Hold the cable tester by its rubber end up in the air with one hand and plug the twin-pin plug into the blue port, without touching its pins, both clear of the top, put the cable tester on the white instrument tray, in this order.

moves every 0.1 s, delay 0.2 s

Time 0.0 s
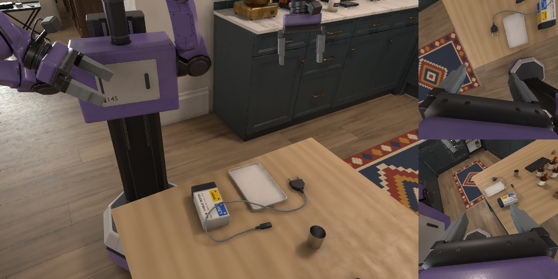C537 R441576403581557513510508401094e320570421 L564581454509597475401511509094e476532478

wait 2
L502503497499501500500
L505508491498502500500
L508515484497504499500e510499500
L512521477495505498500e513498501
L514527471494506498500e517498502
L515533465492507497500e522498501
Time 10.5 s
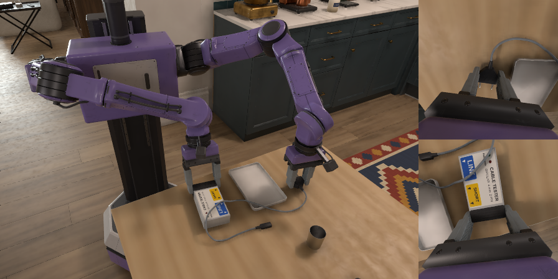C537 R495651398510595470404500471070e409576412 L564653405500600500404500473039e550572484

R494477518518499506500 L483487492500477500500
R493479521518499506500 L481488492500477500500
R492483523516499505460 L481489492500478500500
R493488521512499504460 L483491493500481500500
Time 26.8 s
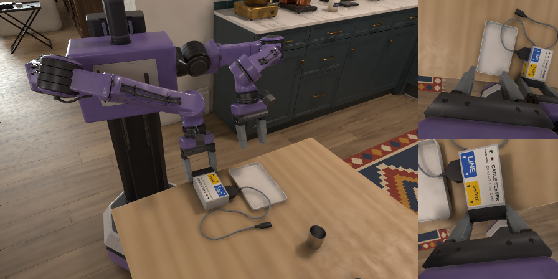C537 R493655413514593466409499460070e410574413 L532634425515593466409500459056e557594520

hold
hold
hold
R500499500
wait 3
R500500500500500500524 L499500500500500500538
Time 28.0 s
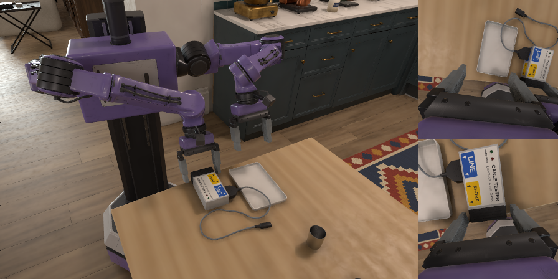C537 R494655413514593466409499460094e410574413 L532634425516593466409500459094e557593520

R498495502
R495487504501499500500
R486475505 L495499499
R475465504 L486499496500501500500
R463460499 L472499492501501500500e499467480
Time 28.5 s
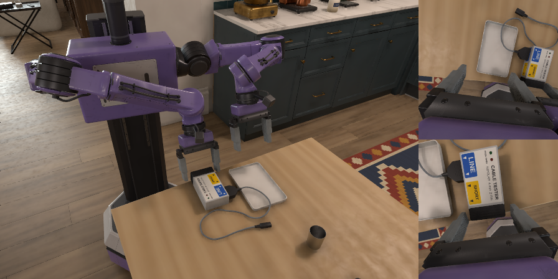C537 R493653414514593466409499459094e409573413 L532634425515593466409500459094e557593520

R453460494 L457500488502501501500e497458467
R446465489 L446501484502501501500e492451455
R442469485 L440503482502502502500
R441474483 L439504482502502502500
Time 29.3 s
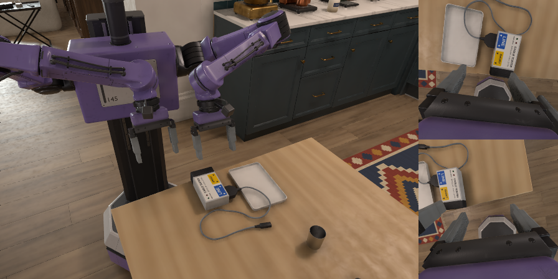C537 R463631408515593467409500459094e376558408 L504636417514594470408501461094e551568496

R487497496 L489506497
hold
hold
hold
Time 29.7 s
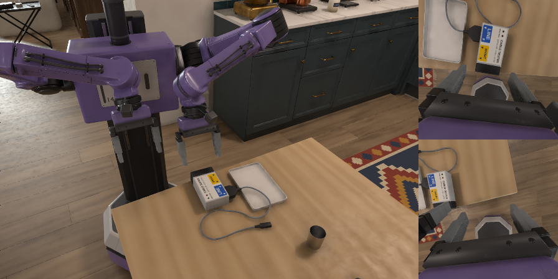C537 R452628405515593467409500459094e364557408 L493639414513595471408501462094e546564485

hold
hold
hold
hold
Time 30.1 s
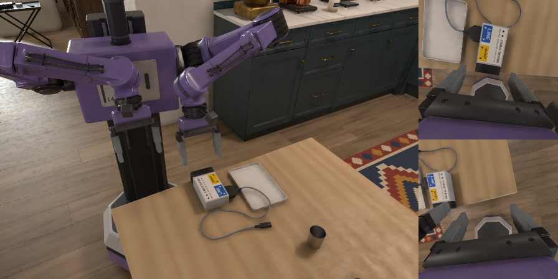C537 R452628405515593467409500459094e364557408 L493639414513595470407500462094e546564485

L500508498
L500518497500500501500
L500529497
L500534498500501501500
L500531500
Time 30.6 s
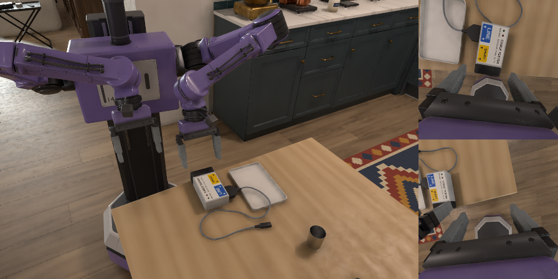C537 R452628405515593467409500459094e364557408 L493642413512595470407500462094e546564484

L499524500
R499499500 L499516500
L499510500
L500505500
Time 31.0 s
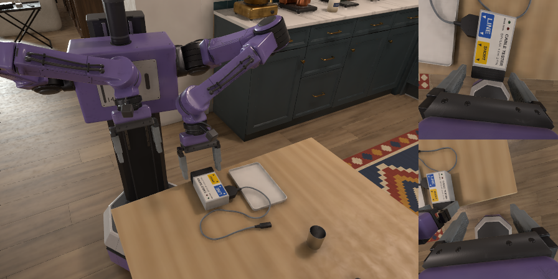C537 R452628405514593467409500459094e364557408 L493651413511595470407500463094e546568480

hold
hold
L500500500500500500460
L500500500500500500460
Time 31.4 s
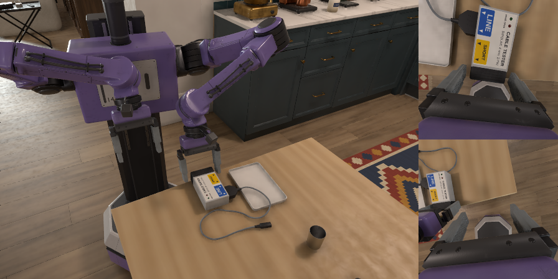C537 R452628405515593467409500459094e363557408 L493654413511595470407499463094e546569479

L500500500500500500460
L500500500500500500490
L500500500500500500490
L500500500500500500490
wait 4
L502491500
L506483499
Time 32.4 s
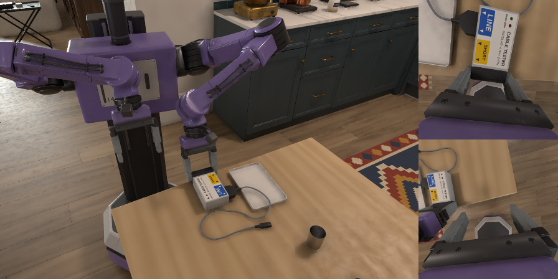C537 R452628405515593467409500459094e363557408 L493654413511595470407500463070e546569479

L518473496
R500500501 L530470495
L544473496
L553480498
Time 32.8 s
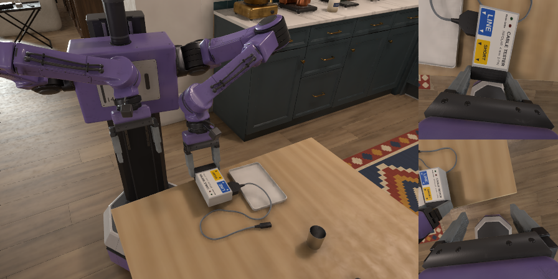C537 R452628405515593467409500459094e363557408 L497648412511595470407499463070e547568482

L558488502
L558495508
L551505517
L540514523
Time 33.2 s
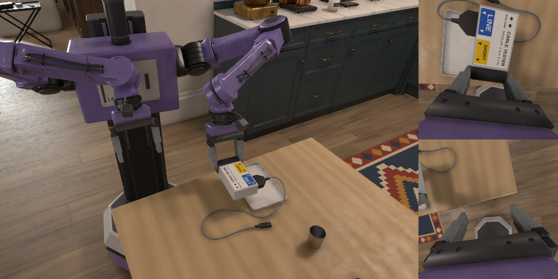C537 R452628405515593467409500459094e363557408 L515642412511595470407499463070e552571496

L524522521
L511525515
L502522508
L499517504
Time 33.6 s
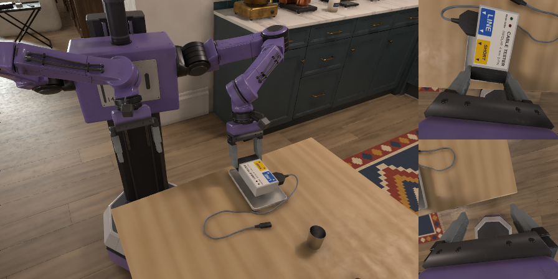C537 R452628405515593467409500459094e363557408 L528647419511595470407499463070e556583510

L499510501
L500506500
L500503500
hold
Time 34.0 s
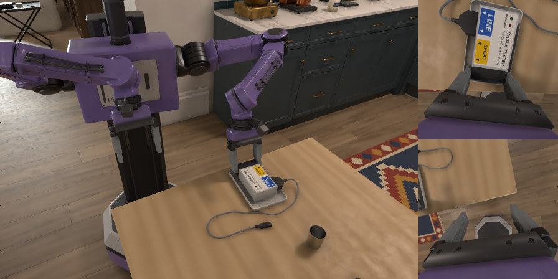C537 R452628405515593467409500459094e364557408 L528653420511595471407500463070e557586511

hold
hold
L500500500500500500524
hold
hold
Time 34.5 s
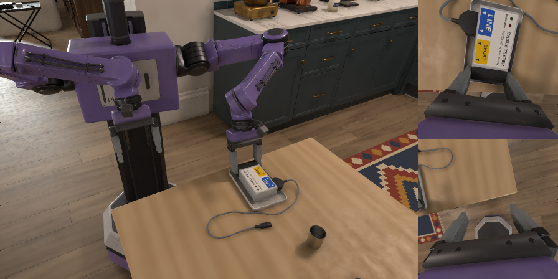C537 R452628405515593467409500459094e364557408 L528653420512595470407500463070e557586511

hold
L499499501
L499491503
L498480505
L497464507
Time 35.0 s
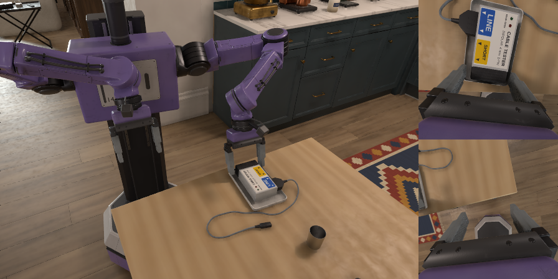C537 R452628405515593467409500459094e364557408 L528653420512595470407500463094e557586511

L496452508
L497444506
L499443503e498491501
L500451500e498488497
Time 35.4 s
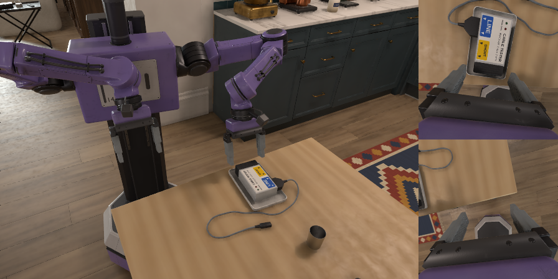C537 R452628405515593467409500459094e364557408 L527643422511595470407499463094e557586514

L500463498e499490495
L500479498
hold
L500497500
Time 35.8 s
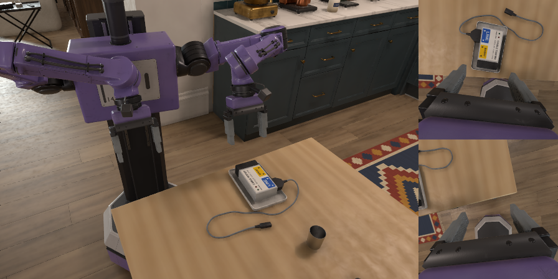C537 R452628405515593467409500459094e364557408 L527626423511595470407500463094e556583515

L500499500
hold
hold
hold
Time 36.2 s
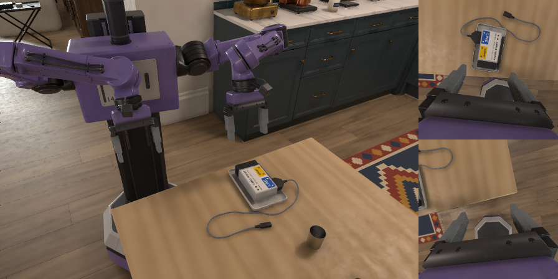C537 R452628405515593467409500459094e364556408 L527623423512595470407500463094e556582514

hold
hold
hold
hold
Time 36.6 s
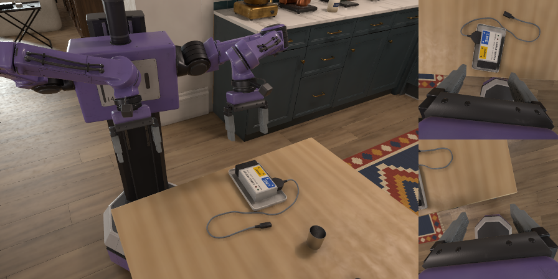C537 R452628405515593467409500459094e364556408 L527623422512595470407500463094e556582514

hold
hold
hold
hold
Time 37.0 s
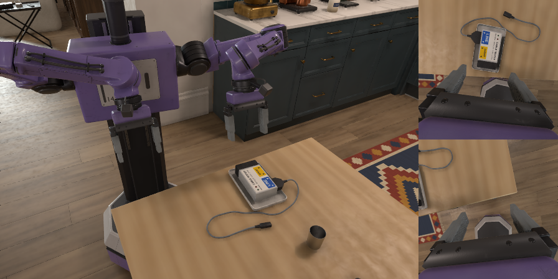C537 R452628405515593467409500459094e364556408 L527623422512595470407500463094e556582514

done
